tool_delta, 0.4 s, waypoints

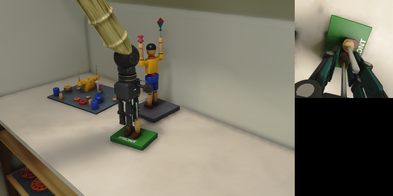R -80 515 1019, -1 100 -1, -53 -2 -85, 28. Base. Camera 598, -1 39 92, 100 3 0

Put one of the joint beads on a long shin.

R485493388500500498500 B500500500
